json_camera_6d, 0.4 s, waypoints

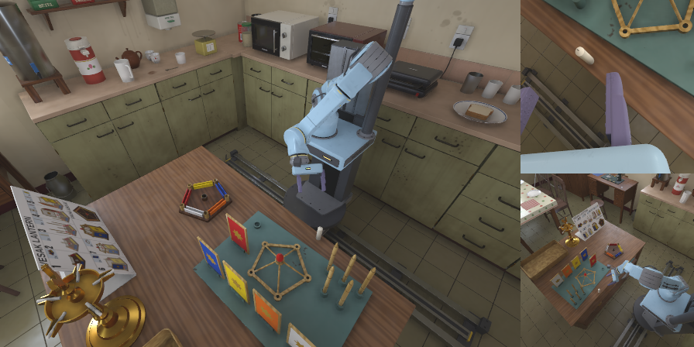R 149 56 892, 6 99 -13, -100 6 2, 72. Base. Camera 843, -3 -73 -69
{"arm": {"position": [0.149, 0.056, 0.892], "rotation": [-0.025, -0.125, -0.992, -0.998, 0.065, 0.017], "gripper": 0.072}, "base": [0.000, 0.000, 0.000]}

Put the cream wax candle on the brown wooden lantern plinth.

{"arm": {"position": [0.195, 0.078, 0.871], "rotation": [0.017, -0.147, -0.989, -0.997, 0.067, -0.028], "gripper": 0.072}, "base": [0.000, 0.000, 0.000]}
